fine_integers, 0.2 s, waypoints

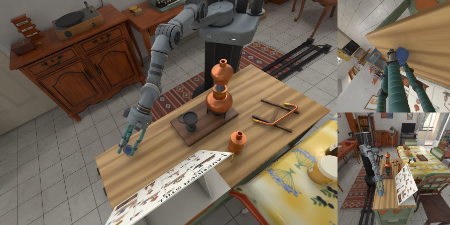R 898 -147 44, 76 -19 -62, -59 17 -79, 51. Base. Camera 1034 282 722, -46 -40 -79, -47 87 -16
89771,-14713,4382,-14670,19240,-9229,5119,0,0,0

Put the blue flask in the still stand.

89771,-14714,5582,-14666,19244,-9239,4774,14,-10,0
